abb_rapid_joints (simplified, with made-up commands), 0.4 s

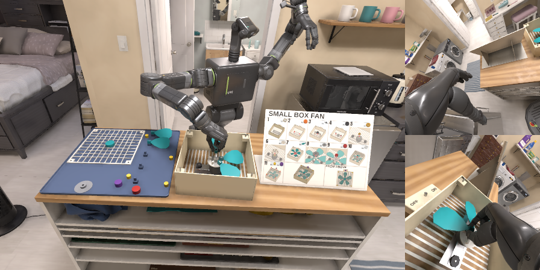R joints 115 66 -109 87 127 -65 -52, 496 -327 102, 0 0 -100, 42 91 0, 1, tips 15 34 124, 16 56 125, 7 45 63, -10 42 56, -22 42 51. L joints 17 136 47 105 133 -92 43, 262 238 442, 0 0 -100, -100 0 0, 96, tips 15 12 123, 21 -106 124, 4 -106 125, -13 -107 122, -28 -104 102. Torso joints 273. Base. Camera 1128 -680 640, -76 35 -55, 40 92 3
T_ROB_R: MoveAbsJ [114.5,66.3,-109.2,87.2,126.8,-65.4,-51.5], v10, fine, tool0;
T_ROB_R: g_MoveTo 1.3;
T_ROB_R: Set_thumb [15.3,34.5,123.7];
T_ROB_R: Set_index [16.0,56.4,125.5];
T_ROB_R: Set_middle [6.6,45.2,62.8];
T_ROB_R: Set_ring [-10.0,42.4,56.3];
T_ROB_R: Set_little [-21.9,42.0,51.1];
T_ROB_L: MoveAbsJ [17.4,135.6,47.0,104.7,133.3,-91.8,42.8], v10, fine, tool0;
T_ROB_L: g_MoveTo 96.0;
T_ROB_L: Set_thumb [15.0,12.0,123.1];
T_ROB_L: Set_index [21.1,-105.7,124.2];
T_ROB_L: Set_middle [4.0,-106.2,125.3];
T_ROB_L: Set_ring [-12.6,-106.9,121.5];
T_ROB_L: Set_little [-28.2,-104.4,102.2];
Set_torso [272.8];
Set_base [0.0,0.0,0.0];

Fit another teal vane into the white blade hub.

T_ROB_R: MoveAbsJ [114.0,66.3,-109.2,87.2,126.6,-65.0,-51.7], v20, fine, tool0;
T_ROB_R: g_MoveTo 0.1;
T_ROB_R: Set_thumb [17.1,50.3,118.0];
T_ROB_R: Set_index [18.8,39.3,118.9];
T_ROB_R: Set_middle [6.5,45.2,62.6];
T_ROB_R: Set_ring [-10.5,41.9,56.7];
T_ROB_R: Set_little [-21.5,42.1,51.2];
